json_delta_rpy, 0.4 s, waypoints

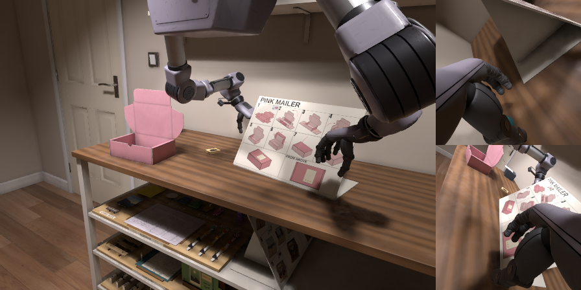R 239 -240 938, 5 20 -98, 25 94 21, 58, tips 15 10 124, 24 83 125, 5 83 125, -14 83 122, -36 84 109. L 487 284 887, 17 0 -99, -12 99 -3, 70, tips 15 -4 124, 24 -89 125, 5 -89 125, -15 -89 122, -37 -87 110. Base. Camera -498 -587 1217, 65 71 -29, 74 -67 2

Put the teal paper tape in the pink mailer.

{"right": {"position": {"x": 0.6, "y": -0.2, "z": 0.2}, "rotation": {"roll": 0.1, "pitch": 0.0, "yaw": 0.0}, "grip": 0.61, "thumb": {"thumb_x": 0.1, "thumb_y": 0.3, "thumb_z": 0.5}, "index": {"index_x": -0.4, "index_y": 0.3, "index_z": 0.0}, "middle": {"middle_x": 0.0, "middle_y": 0.1, "middle_z": 0.0}, "ring": {"ring_x": 0.3, "ring_y": -0.5, "ring_z": 0.2}, "little": {"little_x": 0.1, "little_y": 0.1, "little_z": 0.0}}, "left": {"position": {"x": 76.3, "y": -8.4, "z": -11.2}, "rotation": {"roll": 1.8, "pitch": -1.3, "yaw": -2.1}, "thumb": {"thumb_x": 0.1, "thumb_y": 0.1, "thumb_z": 0.0}, "index": {"index_x": -0.4, "index_y": 0.1, "index_z": 0.0}, "middle": {"middle_x": 0.0, "middle_y": -0.1, "middle_z": 0.0}, "ring": {"ring_x": 0.3, "ring_y": -0.2, "ring_z": 0.0}, "little": {"little_x": 0.0, "little_y": -2.1, "little_z": -0.1}}}
